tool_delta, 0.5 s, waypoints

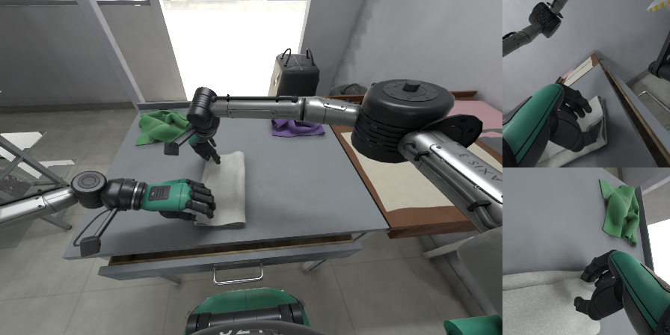R -117 422 378, 34 94 1, -75 26 61, 31, tips 15 24 124, 21 70 125, 4 70 125, -13 70 122, -28 72 109. L -117 420 187, 46 88 6, -88 47 -9, 28, tips 15 -25 124, 21 -69 125, 4 -68 126, -12 -69 121, -28 -71 109. Base. Head -5 42. Camera 1264, 1 78 63, 100 -1 0

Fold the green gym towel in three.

R501550491477526499500t500500500i500500500m500500499r499499500l500500500 L501532475500500500501t500500501i500500500m500500500r500500500l500500500 E500501
